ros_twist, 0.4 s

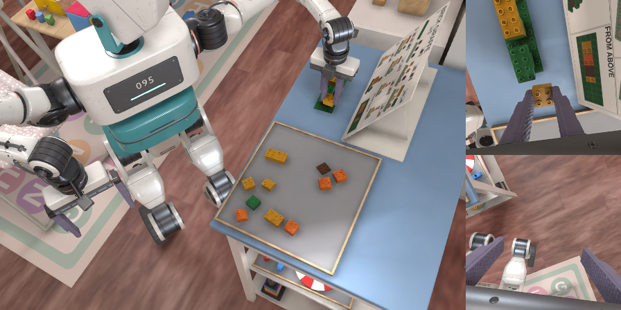R 369 -241 990, 0 0 -100, 0 -100 0, 128. L 296 495 859, 1 0 -100, 89 47 1, 30. Camera 932 -99 1829, -53 20 -82, 50 86 -11

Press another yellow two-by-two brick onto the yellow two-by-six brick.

right_twist: {linear: {x: 0.000, y: 0.000, z: 0.000}, angular: {x: 0.00, y: 0.00, z: 0.00}}
right_gripper: {position: 0.128}
left_twist: {linear: {x: -0.178, y: 0.188, z: 0.022}, angular: {x: -0.01, y: 0.01, z: 0.18}}
left_gripper: {position: 0.000}
